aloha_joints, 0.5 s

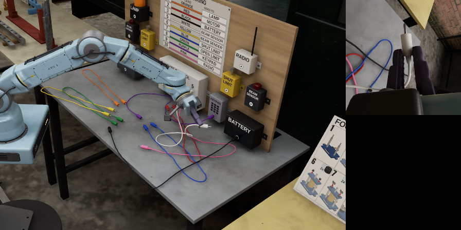R joints -5 57 -5 64 -86 56 26, 809 -118 174, 48 -73 -49, -10 -60 79, 12. Torso joints 498. Base. Camera 623 -1336 1004, 6 84 -55, 100 -4 5
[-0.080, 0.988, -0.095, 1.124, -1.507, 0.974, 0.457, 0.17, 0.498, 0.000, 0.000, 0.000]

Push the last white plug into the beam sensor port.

[-0.128, 1.067, -0.226, 1.046, -1.962, 0.687, 0.627, 0.00, 0.498, 0.000, 0.000, 0.000]
